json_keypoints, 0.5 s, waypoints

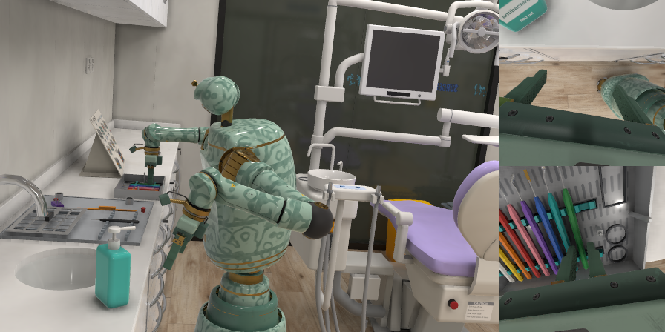R 320 -569 33, 0 0 -100, -13 -99 0, 18. L 304 444 82, 32 -12 -94, -34 -94 0, 110. Base. Camera 450 1788 600, -23 -95 -19, -97 21 9
{"right": {"points": [320.7, -568.9, 153.4, 322.7, -550.3, 33.3, 317.8, -588.2, 33.4]}, "left": {"points": [265.6, 458.3, 194.6, 281.7, 383.4, 81.7, 326.2, 505.5, 81.9]}, "base": [0.0, 0.0, 0.000]}

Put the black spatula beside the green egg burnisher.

{"right": {"points": [321.9, -564.2, 178.4, 323.6, -548.1, 58.3, 319.1, -580.6, 58.4]}, "left": {"points": [266.2, 459.0, 194.2, 281.5, 384.1, 81.2, 327.2, 505.8, 81.5]}, "base": [0.1, 0.2, 0.000]}
